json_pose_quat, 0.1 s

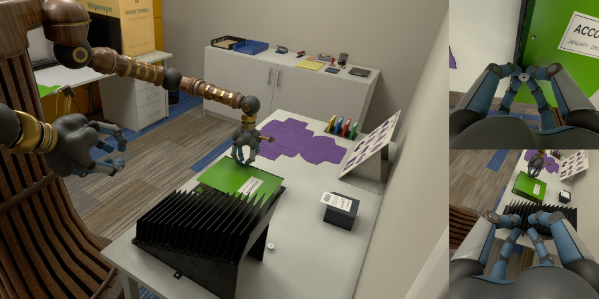R 533 -142 469, 14 78 -61, 86 -40 -31, 28, tips 0 -23 178, 24 1 179, 0 24 179, -23 0 179. L 691 531 85, 0 0 -100, 71 -70 0, 21, tips 0 20 178, 20 0 178, 0 -20 178, -20 0 179. Base. Camera 988 -654 896, -27 81 -53, 93 35 6
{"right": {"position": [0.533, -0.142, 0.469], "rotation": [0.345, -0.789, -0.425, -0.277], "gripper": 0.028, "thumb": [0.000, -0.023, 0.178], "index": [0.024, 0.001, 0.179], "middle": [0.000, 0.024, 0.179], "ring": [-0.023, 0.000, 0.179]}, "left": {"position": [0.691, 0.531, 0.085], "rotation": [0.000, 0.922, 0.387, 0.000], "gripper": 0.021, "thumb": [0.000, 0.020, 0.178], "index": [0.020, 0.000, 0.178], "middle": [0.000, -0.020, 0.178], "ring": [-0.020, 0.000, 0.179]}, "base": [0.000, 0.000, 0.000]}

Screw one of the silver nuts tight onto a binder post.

{"right": {"middle": [0.000, 0.025, 0.180], "ring": [-0.024, 0.000, 0.179]}, "left": {"position": [0.691, 0.531, 0.084], "gripper": 0.006, "thumb": [0.000, 0.013, 0.175], "index": [0.012, 0.001, 0.175], "middle": [0.001, -0.010, 0.173], "ring": [-0.010, -0.001, 0.174]}}
